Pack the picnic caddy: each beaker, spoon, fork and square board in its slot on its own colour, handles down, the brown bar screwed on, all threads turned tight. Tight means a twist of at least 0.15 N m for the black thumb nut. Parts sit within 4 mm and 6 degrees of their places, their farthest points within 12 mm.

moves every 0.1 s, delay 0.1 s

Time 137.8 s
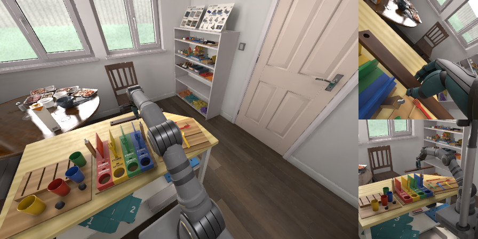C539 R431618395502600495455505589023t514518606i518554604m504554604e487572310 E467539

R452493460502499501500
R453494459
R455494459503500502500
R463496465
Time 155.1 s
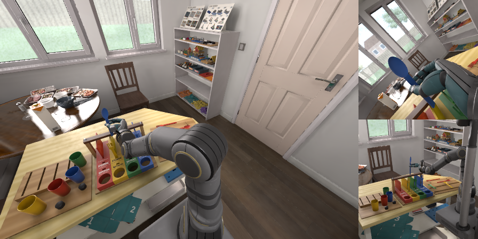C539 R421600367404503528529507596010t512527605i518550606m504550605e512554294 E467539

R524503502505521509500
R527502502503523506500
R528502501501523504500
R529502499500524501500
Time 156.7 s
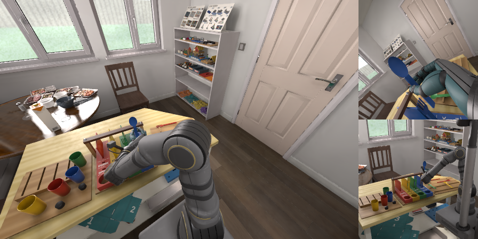C539 R450609364453511588588500547010t512527605i518550606m504550605e507556300 E467539

hold
R500506501
R501514501501499500500
R501529501502499500500
R501542501503498501500
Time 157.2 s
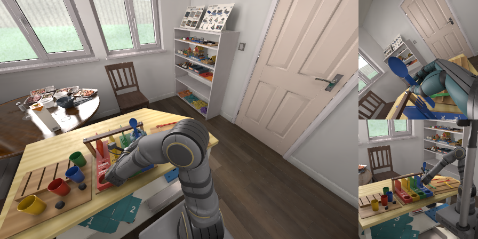C539 R450612364453510588588500547010t512527605i518550606m504550605e506557302 E467539

R500552501
R500554500502498501500e475535545
R501547500
R501536500
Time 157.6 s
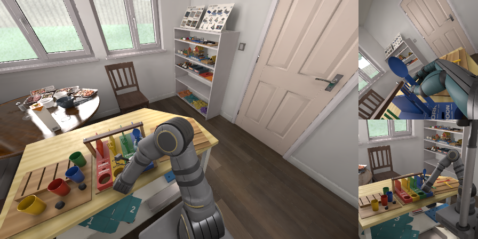C539 R450630364451507587587499549010t512527605i518550606m504550605e497569318 E467539

R501523501
R500514500e490508504
R500508501e492502498
R500505500e493499495
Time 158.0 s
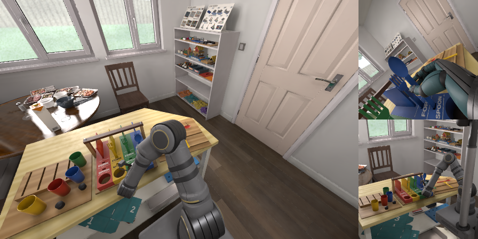C539 R450637364451507587587499549010t512527605i518550606m504550605e493573321 E467539

hold
hold
hold
R501501501
R501504501
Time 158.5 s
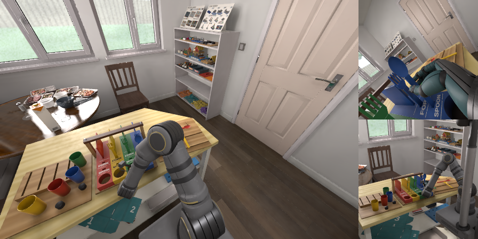C539 R450638364451507587587499549010t512527605i518550606m504550605e492573320 E467539

R501509501
R500513500
R500515500
R500515500e489510503
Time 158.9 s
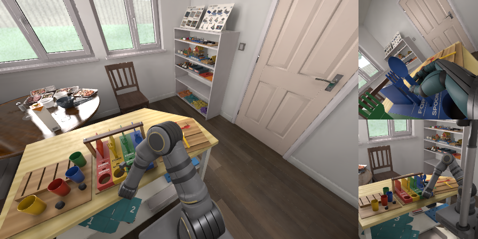C539 R450641364451507587587499549010t512527605i518550606m504550605e490576322 E467539

R500512501e490507499
R501509501e491503496
hold
hold
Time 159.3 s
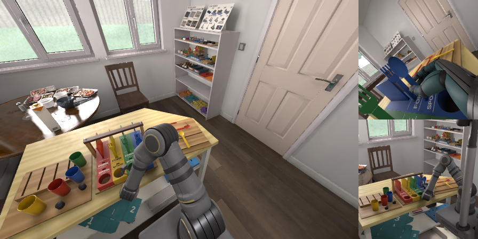C539 R450645364451507587587499549010t512527605i518550606m504550605e487577322 E467539

hold
hold
Rt499494500i500503500m500504500
R500500500t500494500i499503500
Ri499503500
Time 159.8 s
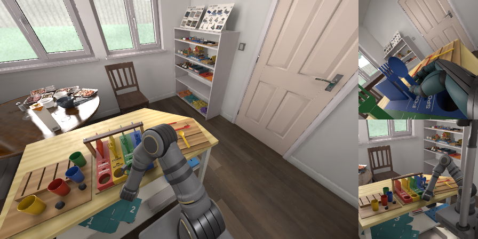C539 R450645364451507587587499549011t512527605i518550606m504551605e487577321 E467539

Rt500494500i500503500m500504500
Rt500497500i500503500m500505500
Rt500499500i501503500m500504501
Rt500501500i500503500
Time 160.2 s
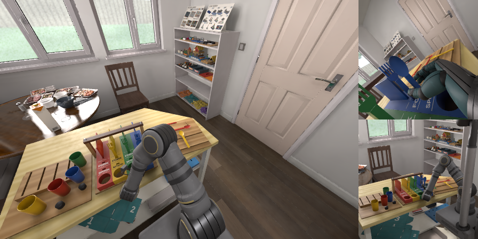C539 R450645364451507587587499549023t512520605i517555606m504557605e487577321 E467539

hold
Rm500499500
Ri500501500
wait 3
R501500500
R503499496
R505498493e498495493
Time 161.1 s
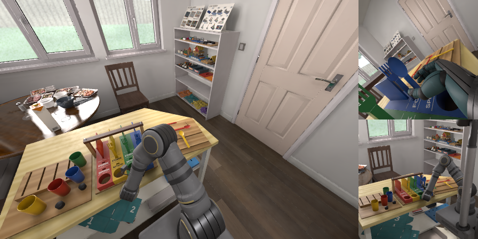C539 R450645364451507587587499549024t512521605i518558606m504558606e487577321 E467539

R507490489e499487485
R507480488e505478479
R506463490
R504449495
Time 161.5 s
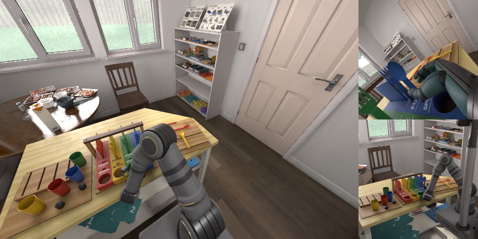C539 R452643361451507587587499549024t512521605i518558606m504558606e487574318 E467539

R503442501498500499500
R504444506496501498500
R507457514490501495500
R510471520486501493500
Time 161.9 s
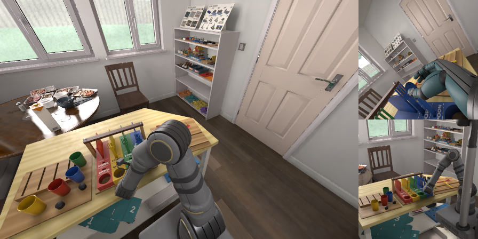C539 R453625360451509587587500549024t512521605i518558606m504558606e498560305 E467539

R512484525482501492500
R514493527480502491500
R516500528479502490500
R518504528478501490500
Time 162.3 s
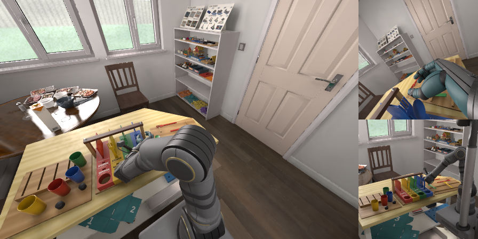C539 R457619368454529584588501548024t512521605i518558606m504558606e508554292 E467539

R520508527478501490500
R522512526478501491500
R523514525479502490500
R525516525479502490500
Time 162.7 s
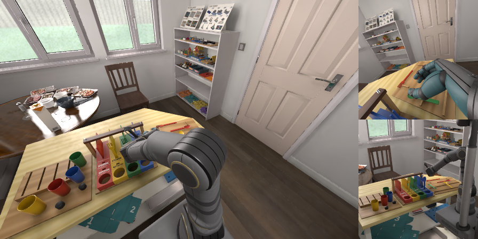C539 R463622376461554574589502546024t512521605i518558606m504558606e511554290 E467539

R526516524479501490500
R528517524478501490500
R529516523478501490500
R531517522478501490500
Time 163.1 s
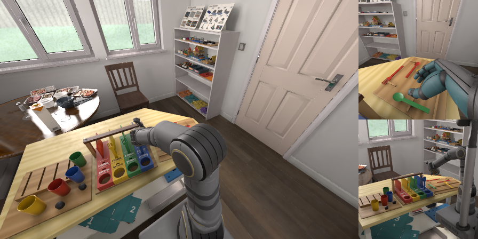C539 R473629385471577556590503543024t512521605i518558606m504558606e511555297 E467539

R533517521479502490500
R534518520479502490500
R535518519479501490500
R536518519478501490500
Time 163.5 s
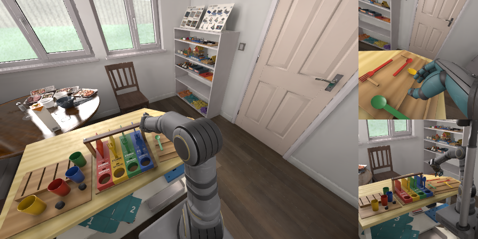C539 R483634390480590539591503540024t512521605i518558606m504558606e512557304 E467539

R538518518478501490500
R539518517479502490500
R541518516479502490500
R540517515480501490500e509524533
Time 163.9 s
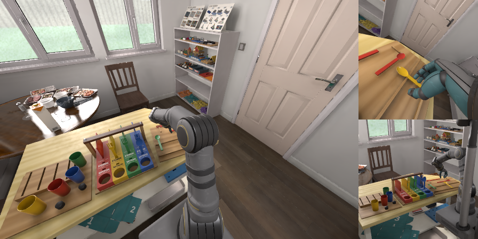C539 R498641396493599512592502538024t512521605i518558606m504558606e514564318 E467539

R534515513483501492500
R526512509487501493500
R516507505492501496500
hold
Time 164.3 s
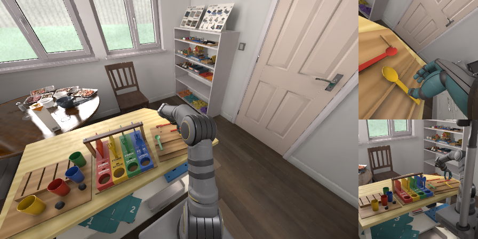C539 R509646400503600492593500536024t512521605i518558606m504558606e516570326 E467539

hold
R501500501
hold
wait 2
R500505500t501500500i500501500m500501500
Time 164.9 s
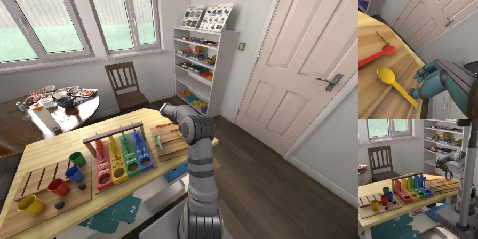C539 R510647400504599490593500536024t512521605i518558606m504558606e516571326 E467539

R500513499
R500524499
R500531499
R500532499
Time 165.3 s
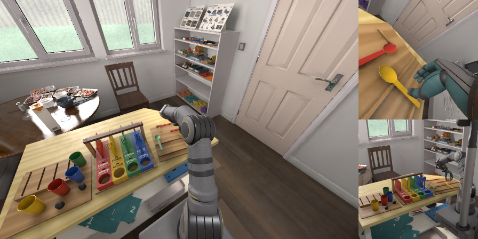C539 R510650400504599490593500536025t512521605i518559606m504558606e516572327 E467539

R499528499
R499520500
R500512500
R500506500
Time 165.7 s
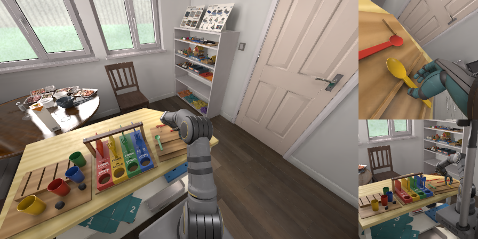C539 R510660400504599490593500536025t512521605i518559606m504558606e515575330 E467539

hold
hold
hold
Rt501507500i500496500m500496500
Ri501497500
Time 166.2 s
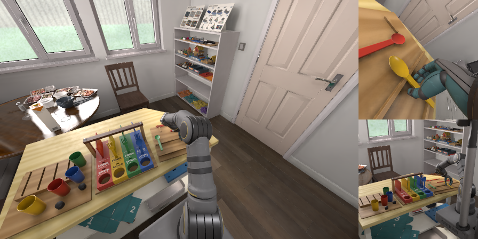C539 R510662400504599490593500536024t513522605i518558606m504558606e515576331 E467539

Rt501507500i501497500
Rt500505500i500497500m500496500
Rt500503500i500497500m500496500
Ri500497500m500496500
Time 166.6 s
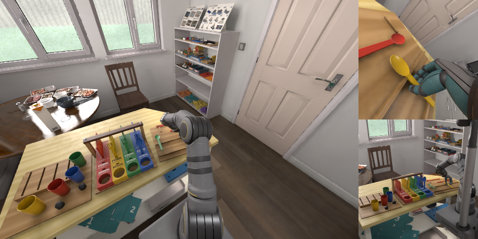C539 R510662400504599490593500536012t513529605i518554606m504553606e515576331 E467539

Ri500497500m500496499
Rt500502499i500496500m500494498
Rt499501499m500494498
Ri499496500m500494498
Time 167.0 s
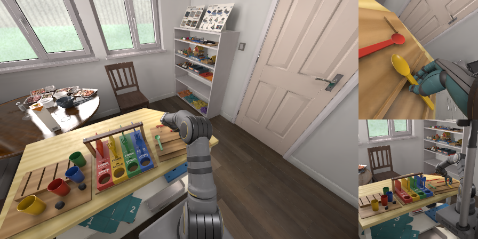C539 R510662400504599490593500536010t513528605i518552606m503550605e515576331 E467539

Rt499503499i499495499m500495498
Rt499506498i499494498m500497498
Rt499509498i499496499m500499499
hold
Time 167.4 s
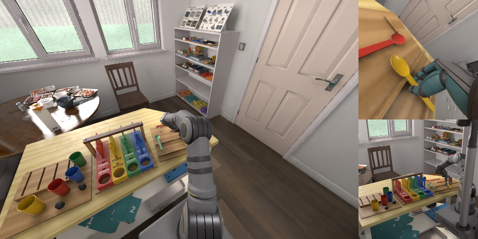C539 R510662400504599490593500536009t513526605i517549606m503548605e515576331 E467539

hold
hold
R501497500
R501493500
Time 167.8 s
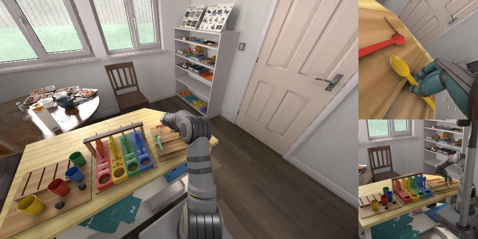C539 R510662400504599490593500536009t512528605i517550606m503550605e515576331 E467539

R499485501
R495477502501500499500
R486470505504500498500
R474466509508500497500
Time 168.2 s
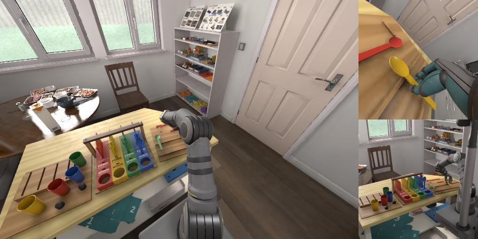C539 R509656400504599491593500536009t512528605i517550606m503550605e515574330 E467539

R462464511512501496500
R452464512516501495500t500503499i502501499m500501500
R447465511518500495500t500505499i502503500m501501500
R444465509519500496500t500507498i502503500
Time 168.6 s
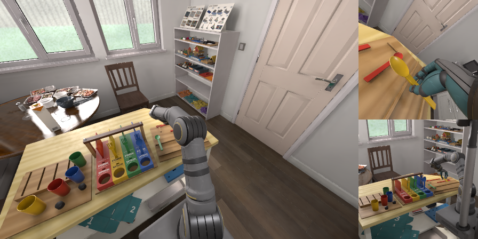C539 R497644404509599505593490535010t512528605i518551606m503551605e510573328 E467539

R443466505519499498500t500508498i501499499m501499500
R442466501520499499500t500508498i500495499m501497500
R442466496521498500500m500495499
R443466492521498501500
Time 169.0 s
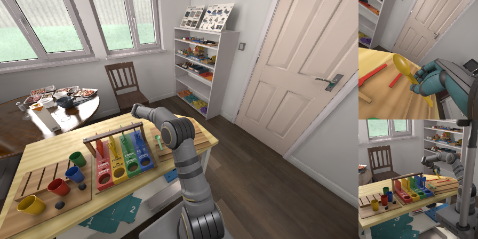C539 R476632397512596527593480531010t512530604i519553606m504553606e498573317 E467539

R444466488521498502500
R445467484521497503500
R447467479521496505500
R449467475521495506500
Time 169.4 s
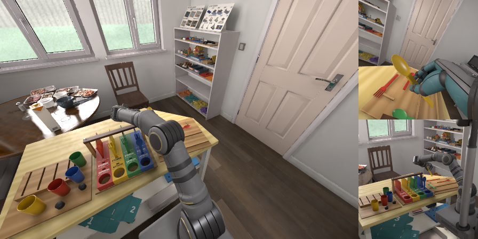C539 R456620394508586550593475528009t512530605i519552606m504552606e490573313 E467539

R453467471521495507500
R455468467521495508500
R458472463521494509500
R462476461520494510500
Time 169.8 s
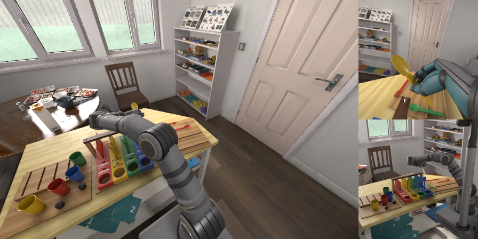C539 R442610393498571570593475528009t512530605i519552606m504552606e488571315 E467539

R467481459519493511500
R471485458518493512500
R475488456518492513500
R478491455517492514500
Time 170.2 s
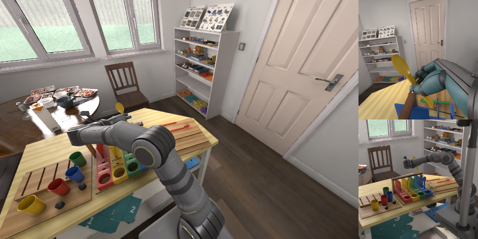C539 R429602378481550584593482531009t512530605i519552606m504552606e486567306 E467539

R482497454517492514500
R485504454516491515500
R488513454515491515500
R491520455514490515500
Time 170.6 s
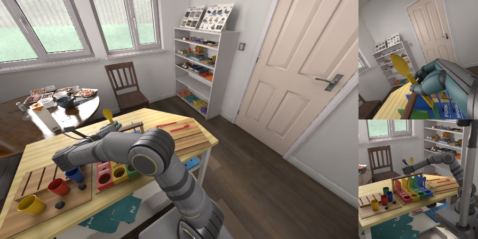C539 R423602362465529589592491538009t512530605i519552606m504552606e487564300 E467539

R493523460512491514500
R496520468509493511500
R498515479506495508500
R499508489
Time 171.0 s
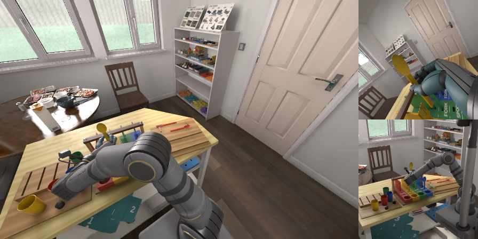C539 R420608351455513588589498546009t512530605i519552606m504552606e485564298 E467539

hold
R500501499
hold
hold
hold
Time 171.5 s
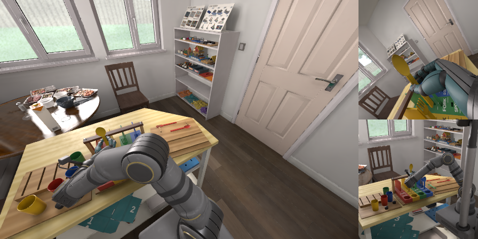C539 R420609349453511588588499547009t512530605i519552606m504552606e484565297 E467539

hold
hold
R501499502
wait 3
R500505501500501500500
R500514501499502500500
R499529500499504499500
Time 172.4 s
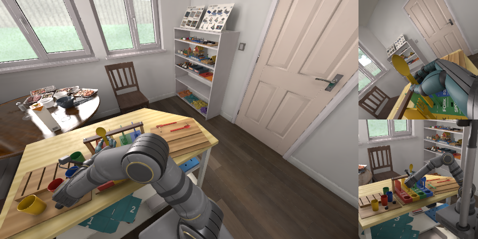C539 R420610349454511588589499546009t512530605i519552606m504552606e484565298 E467539

R498541500498505498500
R498550500498505497500
R499553500498504497500
R500546500499503498500
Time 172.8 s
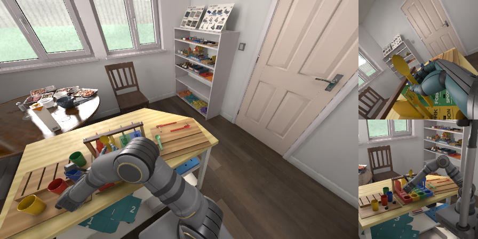C539 R420626349460514590591498541009t512530605i519552606m504552606e475573301 E467539

R500536500
R501523501
R501514501
R501507501
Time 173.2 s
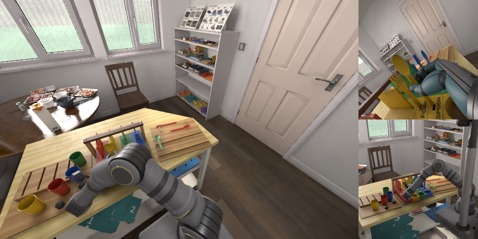C539 R420636349461514591592497540009t512530605i519552606m504552606e471579302 E467539

R501504501
hold
hold
hold
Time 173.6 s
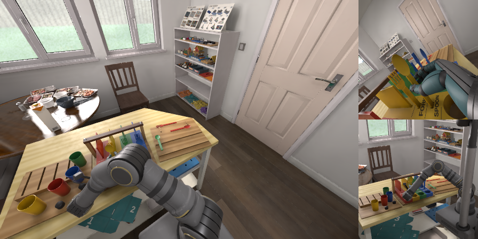C539 R420637349461514591592497540009t512530605i519552606m504552606e470580302 E467539

R500502500
R500504500
R500509500
R501512501
R501515501
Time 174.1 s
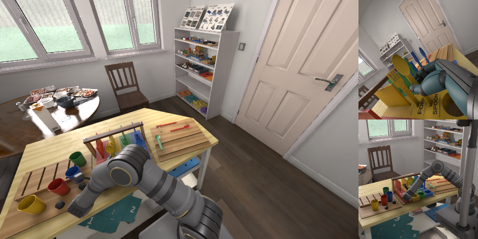C539 R419639349461514591592497540009t512530605i519552606m504552606e469581303 E467539

R501515501
R501513501
R501509501
hold
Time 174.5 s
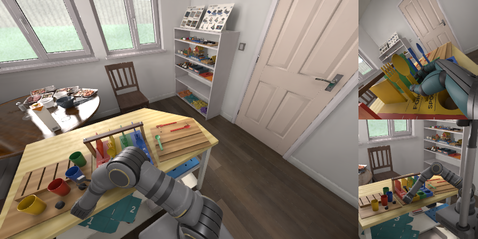C539 R420644349461514591592497540009t512530605i519552606m504552606e467584303 E467539

hold
hold
Rt499494500i500504500m500504500
Rt499495500i500503500
Rt500495500i500503500
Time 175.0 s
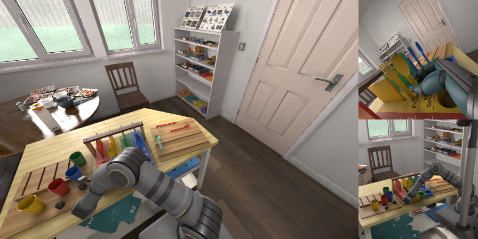C539 R420645349461514591592497540014t512527605i519554606m504554606e467585303 E467539

Rt499494500i500503500m500504500
Ri499503500
Rm500502499
hold
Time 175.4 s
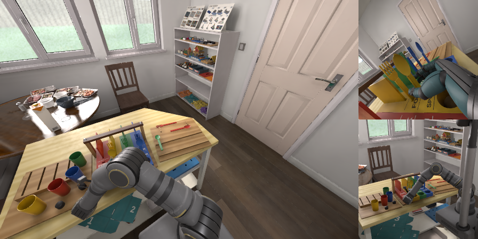C539 R420645349461514591592497540023t511521605i518557606m504558606e467585303 E467539

Ri500501499
hold
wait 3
R501500498
R503499496
